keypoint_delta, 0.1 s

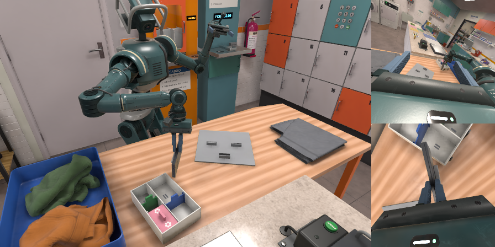R -45 537 721, -3 97 -25, -99 0 14, 12. L 204 199 1360, 11 7 -99, -97 -21 -12, 110. Base. Camera 1536, -1 50 86, 100 2 0

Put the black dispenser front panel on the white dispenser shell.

R484500488478500500502500503 B500500500
